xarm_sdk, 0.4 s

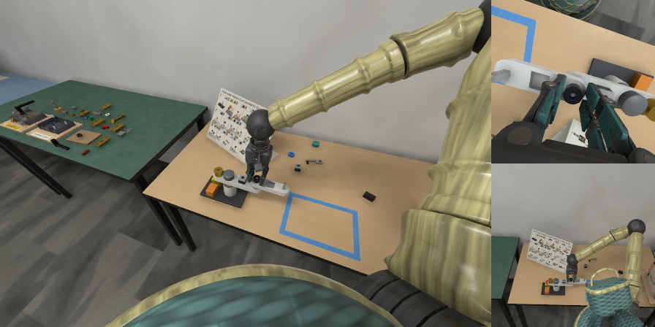R 556 -190 168, 1 0 -100, 60 80 1, 34. Base. Head -16 45. Camera 128 -23 696, 68 -19 -71, -27 -96 0
arm.set_servo_cartesian([556.0, -190.1, 168.4, 179.3, 0.5, 143.2])
arm.set_gripper_position(255)
base.move(0.0, 0.0, 0.0)
head.move(-16.0, 45.0)

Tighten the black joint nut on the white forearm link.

arm.set_servo_cartesian([555.7, -190.1, 168.4, 179.4, 0.3, 166.8])
arm.set_gripper_position(164)
head.move(-15.8, 45.0)
